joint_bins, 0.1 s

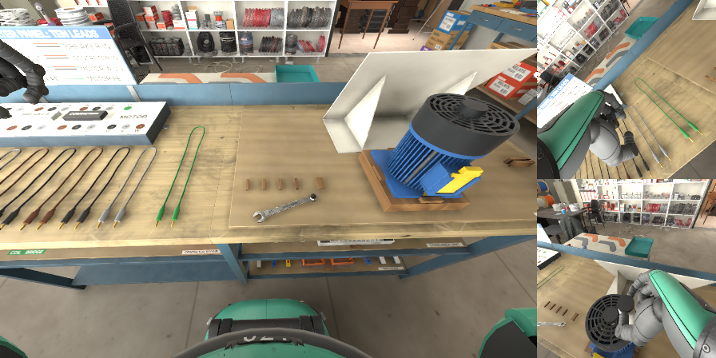R joints 121 90 -77 81 123 -88 11, 435 -451 343, -4 62 -78, 100 6 0, 14, tips 16 26 107, 17 66 108, 6 45 63, -10 43 56, -22 42 51. L joints 145 95 -97 128 97 -90 25, 380 325 274, -1 0 -100, -98 18 1, 13, tips 17 -27 106, 18 -67 108, 6 -43 74, -10 -40 66, -22 -39 59. Torso joints 226. Base. Head -2 43. Camera 145 -3 410, 62 -2 -78, -3 -100 0

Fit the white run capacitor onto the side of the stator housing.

125 124 127 114 129 123 115 0 128 128 128 128 128 128 128 128 128 128 128 128 128 128 128 128 128 128 128 128 128 128 34 128 128 128 128 128 128 128 128 128 128 128 128 128 128 128 128 128 128 128 128 128
